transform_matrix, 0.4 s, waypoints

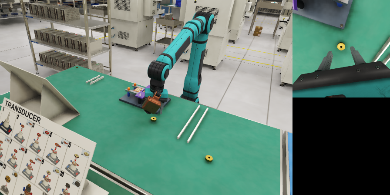R 562 -216 862, 0 -1 -100, -16 99 -1, 57. Camera 1453 -149 1460, -86 -11 -50, -16 99 6
matrix: -0.987 -0.163 0.003 0.562 -0.163 0.987 -0.006 -0.216 -0.002 -0.006 -1.000 0.862; gripper: 0.057

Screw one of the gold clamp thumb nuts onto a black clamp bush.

matrix: -0.987 -0.162 0.003 0.562 -0.162 0.987 -0.005 -0.216 -0.003 -0.005 -1.000 0.843; gripper: 0.043
